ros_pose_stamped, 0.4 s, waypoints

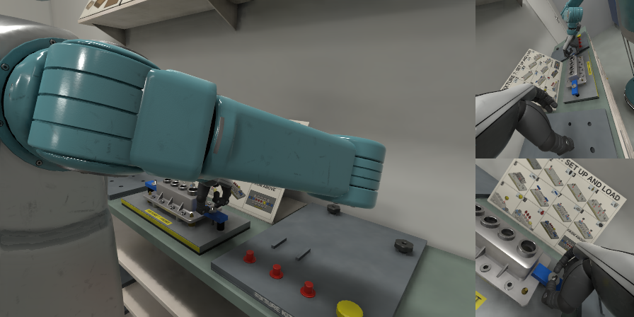R 427 -98 57, 3 15 -99, 98 -21 0, 9, tips 18 29 107, 18 62 108, 6 44 65. L 476 348 206, 0 0 -100, -40 92 0, 65, tips 15 -7 125, 21 -87 125, 4 -87 125. Base. Camera -76 -456 355, 84 49 -25, 51 -86 4
right_pose: {position: {x: 0.4268, y: -0.0981, z: 0.0566}, orientation: {x: -0.774, y: -0.628, z: -0.061, w: 0.050}}
right_gripper: {position: 0.0090}
right_thumb: {thumb_x: 0.0177, thumb_y: 0.0293, thumb_z: 0.1070}
right_index: {index_x: 0.0178, index_y: 0.0622, index_z: 0.1075}
right_middle: {middle_x: 0.0063, middle_y: 0.0444, middle_z: 0.0647}
left_pose: {position: {x: 0.4763, y: 0.3475, z: 0.2056}, orientation: {x: -0.206, y: 0.979, z: 0.000, w: 0.000}}
left_gripper: {position: 0.0650}
left_thumb: {thumb_x: 0.0153, thumb_y: -0.0068, thumb_z: 0.1246}
left_index: {index_x: 0.0209, index_y: -0.0870, index_z: 0.1253}
left_middle: {middle_x: 0.0040, middle_y: -0.0866, middle_z: 0.1250}
base: {forward: 0.0000, left: 0.0000, turn_left: 0.000}

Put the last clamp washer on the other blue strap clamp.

right_pose: {position: {x: 0.4268, y: -0.0983, z: 0.0563}, orientation: {x: -0.774, y: -0.628, z: -0.062, w: 0.050}}
right_gripper: {position: 0.0085}
right_thumb: {thumb_x: 0.0172, thumb_y: 0.0282, thumb_z: 0.1104}
right_index: {index_x: 0.0168, index_y: 0.0637, index_z: 0.1135}
right_middle: {middle_x: 0.0063, middle_y: 0.0445, middle_z: 0.0647}
left_pose: {position: {x: 0.4761, y: 0.3477, z: 0.2057}, orientation: {x: -0.209, y: 0.978, z: -0.002, w: 0.000}}
left_gripper: {position: 0.0655}
left_thumb: {thumb_x: 0.0152, thumb_y: -0.0067, thumb_z: 0.1246}
left_index: {index_x: 0.0208, index_y: -0.0876, index_z: 0.1253}
left_middle: {middle_x: 0.0040, middle_y: -0.0868, middle_z: 0.1250}
base: {forward: -0.0003, left: 0.0001, turn_left: 0.000}
